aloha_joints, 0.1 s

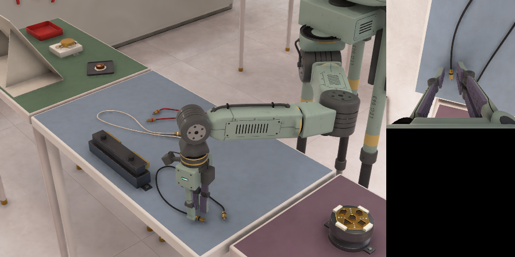R joints -54 97 85 79 -96 -96 -137, 801 145 34, 0 0 -100, -93 -37 0, 26. Torso joints 592. Base. Camera 1411 983 938, -49 -68 -54, -80 60 -2
[-0.944, 1.694, 1.486, 1.380, -1.678, -1.678, -2.396, 0.22, 0.592, 0.000, 0.000, 0.000]

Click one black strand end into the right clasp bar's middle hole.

[-0.946, 1.679, 1.493, 1.387, -1.665, -1.668, -2.398, 0.22, 0.592, 0.000, 0.000, 0.000]
